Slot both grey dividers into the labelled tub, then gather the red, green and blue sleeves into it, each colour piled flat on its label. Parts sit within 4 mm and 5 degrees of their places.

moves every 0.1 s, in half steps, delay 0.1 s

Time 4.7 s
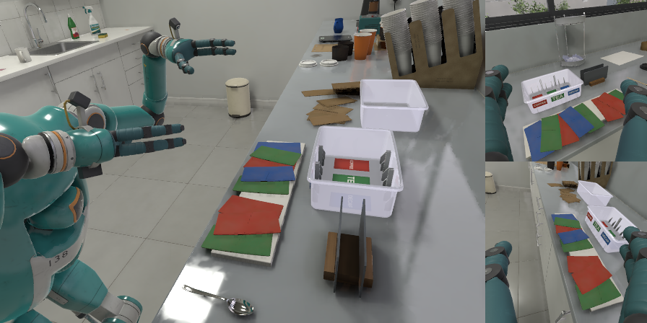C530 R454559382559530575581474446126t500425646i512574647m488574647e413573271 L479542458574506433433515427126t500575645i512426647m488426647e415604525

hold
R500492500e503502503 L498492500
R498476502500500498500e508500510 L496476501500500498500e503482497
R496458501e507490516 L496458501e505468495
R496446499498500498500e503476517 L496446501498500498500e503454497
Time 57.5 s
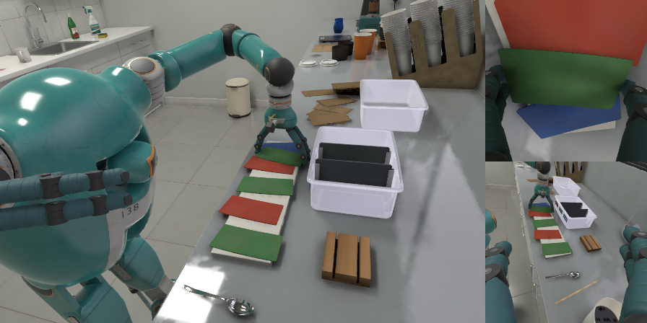C530 R452543324565530570576475440126t500425646i512574647m488574647e387596280 L521611449501600500414501551126t500573645i512424645m488425646e492544518

L498460498500498498500
L493434491496496487500
L492414485491494477500
L501406476490490471500
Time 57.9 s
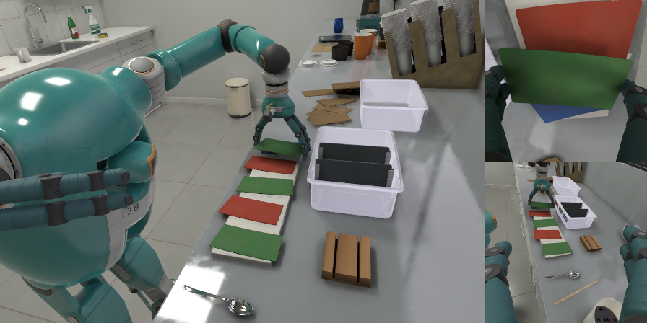C530 R452543324565530570576475440126t500425646i512574647m488574647e387596280 L521601448507600498413507550126t500573645i512424645m488425646e491541519

L517412464490490471500e497472496
L542432451489492472500e520482472
L566450442491492477500
L576468439492492483500
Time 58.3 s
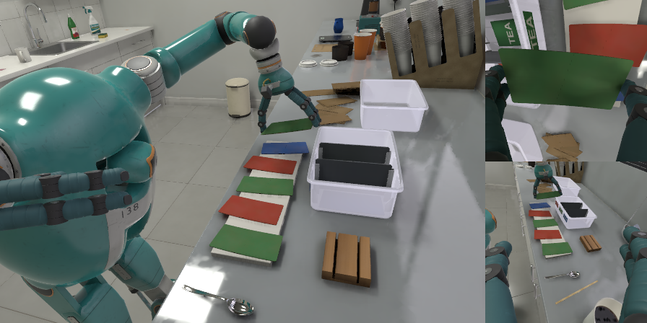C530 R452544324565530570576475440126t500425646i512574647m488574647e387596280 L527584439528595491414530542126t500573645i512424645m488425646e490535518

L580476439494492487500
L584488440496492498500
L586502440501490510500
L583514444503488523500
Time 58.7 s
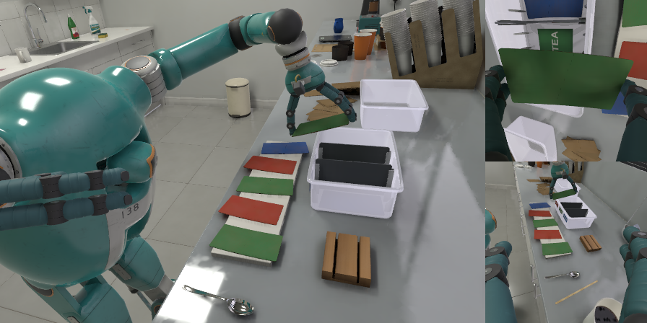C530 R452543324565530570576475440126t500425646i512574647m488574647e387596279 L543579428534593489414536536126t500573645i512424645m488425646e501537505

L577522451505488527500
L559520465505490525500e529504415
L539514477504494517500
L520504488503496508500
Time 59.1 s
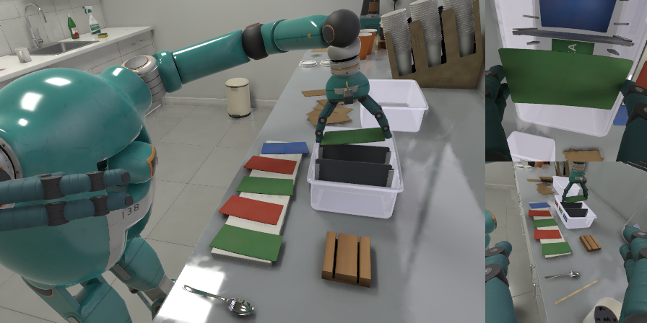C530 R452544324565530570576475440126t500425646i512574647m488574647e387596279 L559583416515599495406516529126t500573645i512424645m488425646e511540484

L506504497
L502500502500500498500t500493502i500506502m500509503
L500500502
hold
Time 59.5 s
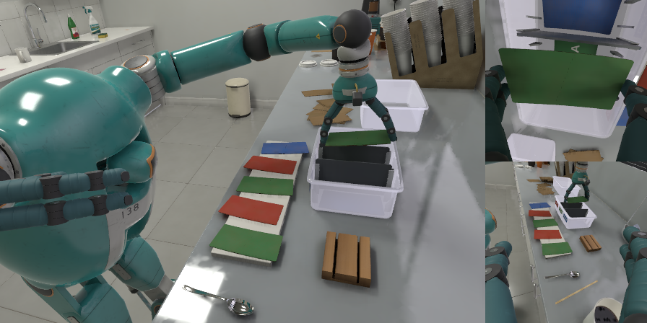C530 R452543324565530570576475440126t500425646i512574647m488574647e387596280 L561584416513599496405514528126t500574645i512425646m488426646e512540479

L500504500
L498514500498500500500
L496528501
L498548502498500500500
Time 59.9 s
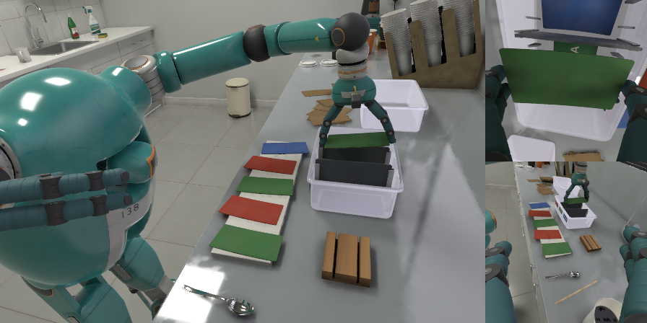C530 R452543324565530570576475440126t500425646i512574647m488574647e387596280 L561586415514599495405514528126t500574645i512425646m488426646e512541480

L498564500
L500568498
L500564498
L500550500
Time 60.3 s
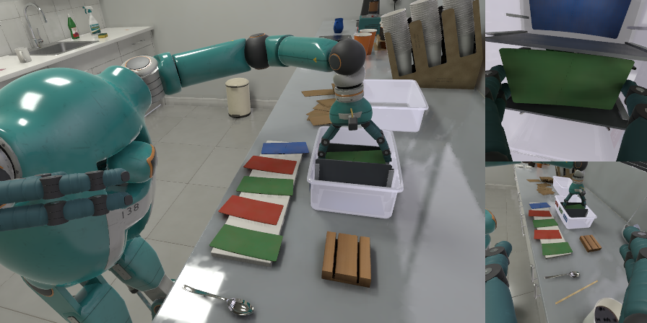C530 R452543324565530570576475440126t500425646i512574647m488574647e387596280 L560597415513599495405514528126t500574645i512425646m488426646e512546482

L500534500t500494502i500503501m500506502
L500516500t500498501i500501501m500502501
Lt500501500i500499500m500499500
Lt500502500i500498499m500498500
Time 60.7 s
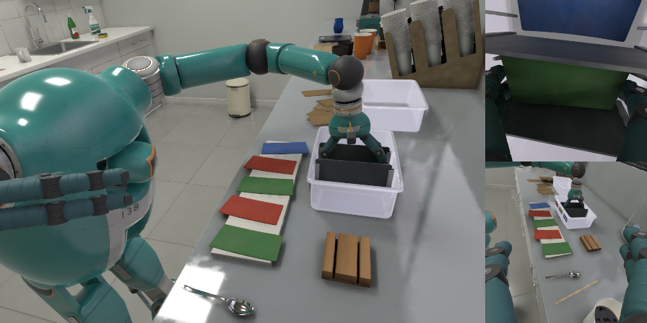C530 R452543324565530570576475440126t500425646i512574647m488574647e387596280 L560605415513599495405514528126t500575645i512424646m488425646e513550482

Lt500503499i500497498m500497499
hold
Lt500502499i500499499
L500500500t500502499
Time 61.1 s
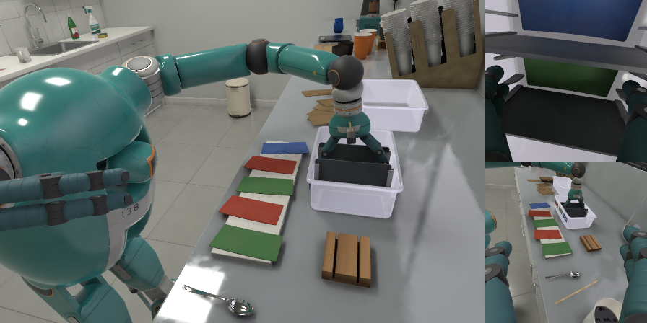C530 R452543324565530570576475440126t500425646i512574647m488574647e387596280 L560605415513599495405514528126t500577644i512422644m488423645e513550482

hold
Li500499500
Lt500502500
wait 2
Lt500502499
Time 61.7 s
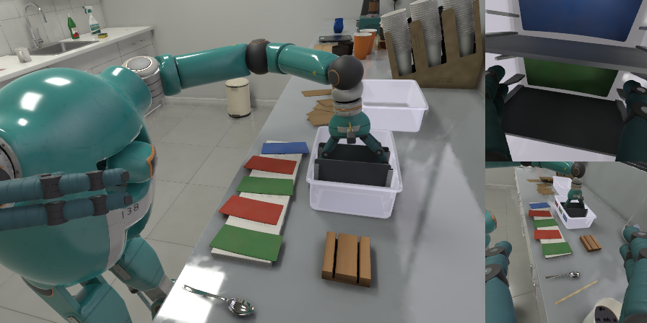C530 R452543324565530570576475440126t500425646i512574647m488574647e387596280 L560605415514599494405515528126t500578644i512423645m488422645e513550482

Lt500498501i500499500m500502501
Lt500494502i500502501m500504502
Lt500491504i500505502m500507503
Lt500492503i500506502m500506502
L500496500t500503499i500501501m500499500
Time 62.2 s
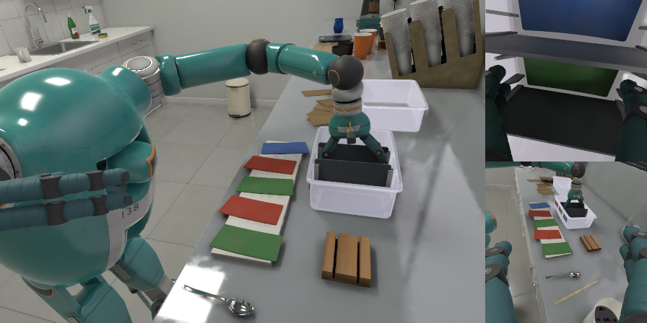C530 R452543324565530570576475440126t500425646i512574647m488574647e387596280 L560605415514599495405515528126t500573646i512424646m488426646e513550482

L500490500m500498499
Lt500505498
hold
L500500500m500499500
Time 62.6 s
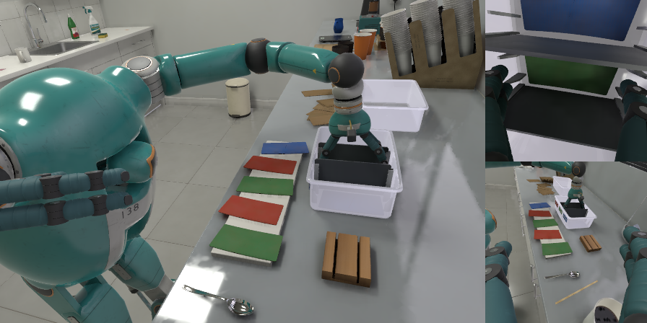C530 R452543324565530570576475440126t500425646i512574647m488574647e387596280 L560604415514599494405515528126t500575646i512425646m488426647e513549482

L500492500
L500474500
L500450500
L500424498
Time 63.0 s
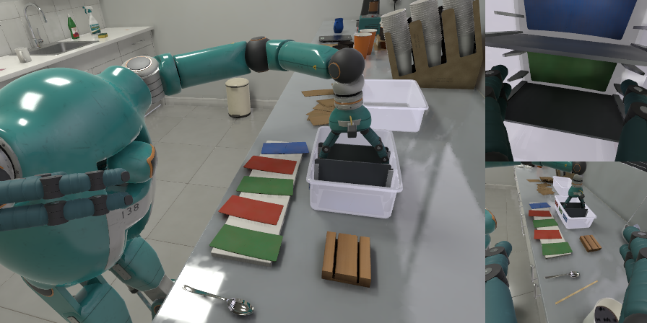C530 R452543324565530570576475440126t500425646i512574647m488574647e387596280 L560600416513599495405514528126t500575646i512425647m488425646e513548482

L494410501500500498500
L477410509499502494500
L453430520496504487500t500504498i500497498m500497498
L432464532494504479500
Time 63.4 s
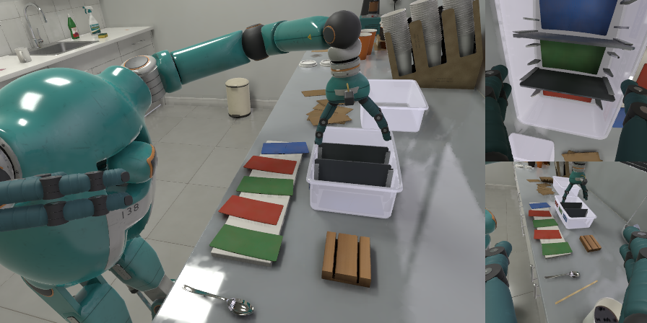C530 R452543323565529570576475440126t500425646i512574647m488574647e387596280 L557582417517598493406518529126t500576645i512425646m488425646e511540483

L417494540495506475500t500503498i500497498
L406510543497506477500
L402514542496506481500
L402522544499506494500
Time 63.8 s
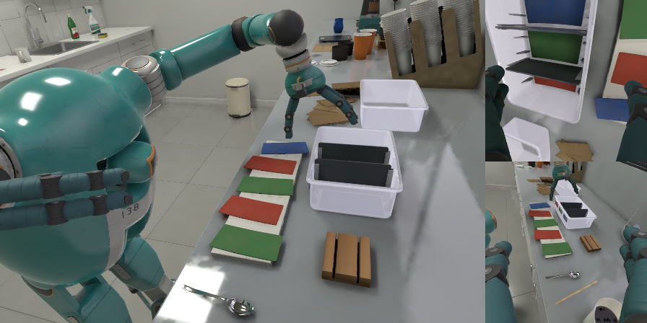C530 R452543324565529570576475440126t500425646i512574647m488574647e387596280 L539580425534593489412536532126t500579643i512422644m488422645e503538502

L404530543503506508500e459488553
L411538539506506521500
L419540536507504527500
L440532529507502525500
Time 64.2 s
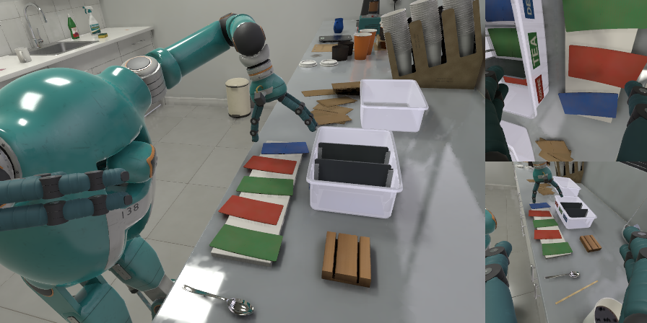C530 R452543324565529570576475440126t500425646i512574647m488574647e387596280 L518587435527596490411529536126t500579643i512422644m488422645e494536514

L459522519506502519500
L479512509503502512500
L494504503
hold
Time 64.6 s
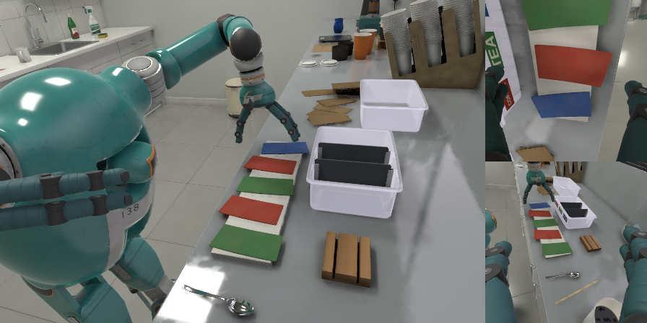C530 R452543324565530570576475440126t500425646i512574647m488574647e387596280 L511591439516598492409518538126t500579643i512422644m488422645e492536517

hold
L504518502502500500500
L505540505502500502500
L509562507501498504500
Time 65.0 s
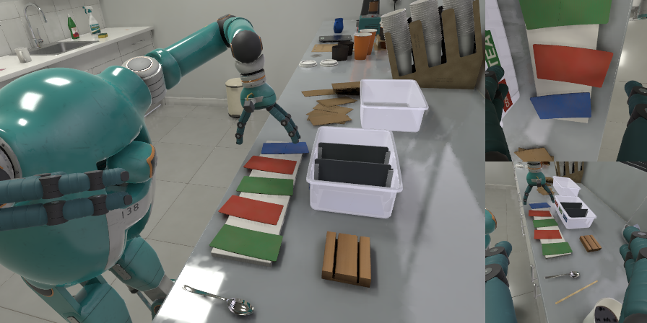C530 R452543324565530570576475440126t500425646i512574647m488574647e387596280 L511594439515599493409517538126t500579643i512422644m488422644e492537517

L511574509503498504500
L507566507
L504546502
L508522497
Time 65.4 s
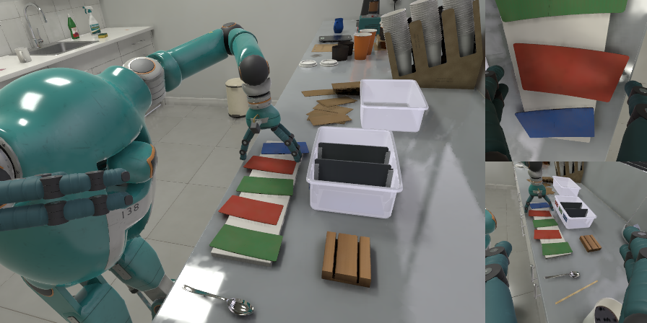C530 R452543324565530570576475440126t500425646i512574647m488574647e387596280 L513608440513599495408514537126t500579643i512422644m488422644e493543517

L517506494
L521502493500500502500
L519504492501500504500e512500485
L513510496506500515500
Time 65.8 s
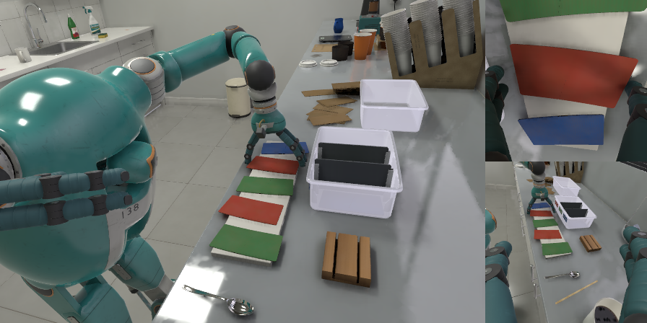C530 R452543324565530570576475440126t500425646i512574647m488574647e387596280 L516610439512599495408513537126t500579643i512422644m488422644e495545516

L504514497509500523500t500493502i500504502m500504502
L498510500508500517500t500491502i500505502m500505502
hold
L498498502500500500500t500498501i500499500m500499500
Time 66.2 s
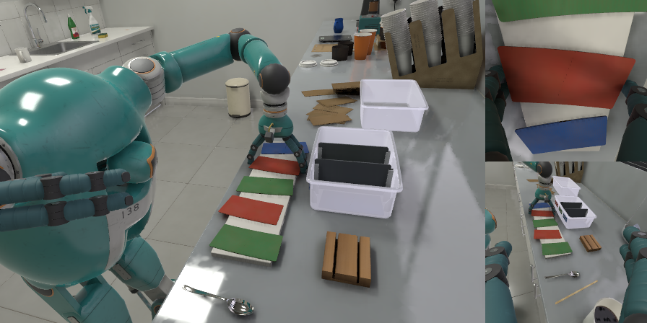C530 R452544324565530570576475440126t500425646i512574647m488574647e387596280 L517612439500600500407500538126t500574644i512424645m488425646e499546511

Lt500495503i500502501m500502501
Lt500492504i500506502m500505502
Lm500507503
Lt500493502
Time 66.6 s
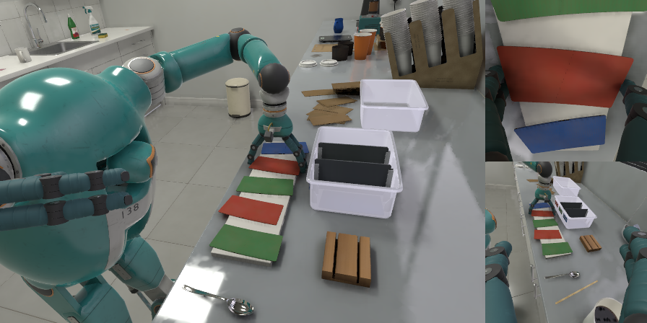C530 R452543324565530570576475440126t500425646i512574647m488574647e387596280 L517612439500600500407500538126t500573646i512424645m488425646e499546511

Lm500506502
L500498500
L500482500
L500462502499500496500
L499438506496498487500
L503418508493496479500
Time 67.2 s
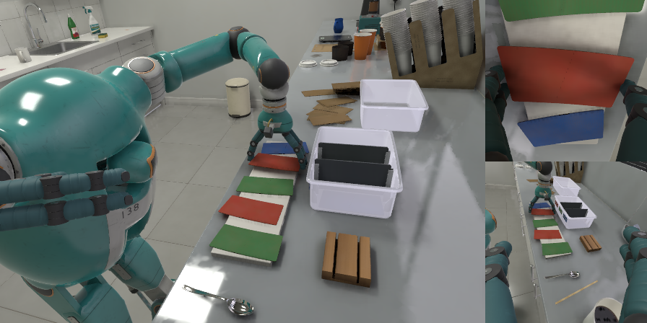C530 R452543324565530570576475440126t500425646i512574647m488574647e387596280 L517609439501600500407501538126t500573645i512424645m488425646e498544512

L515408510491498473500
L531412508490498471500
L558430501489498472500
L581448496491498475500e494486501
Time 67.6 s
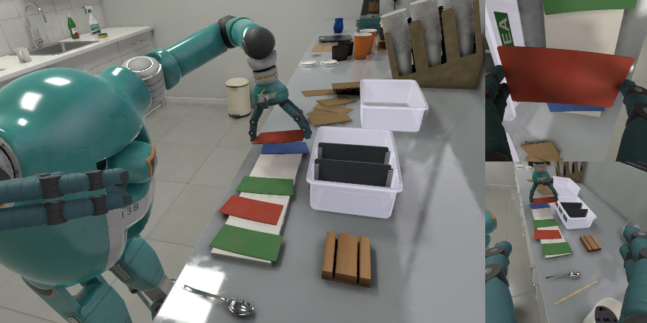C530 R452543324565529570576475440126t500425646i512574647m488574647e387596280 L520589441520598493409521535126t500573645i512424645m488425646e491537518

L594464493494498479500
L598474490496496487500
L600490488498496500500
L600502488503496510500t500493502i500506503
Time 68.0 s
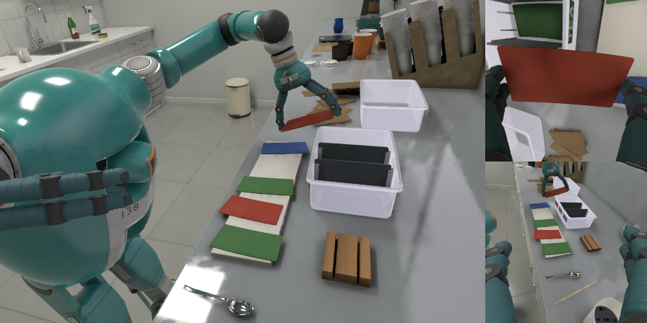C530 R452543324565530570576475440126t500425646i512574647m488574647e387596280 L537581439534593489412536532126t500573645i512424645m488425646e493536515

L596514488506494521500
L586520486507494525500
L566520488507496523500
L545514491506498517500
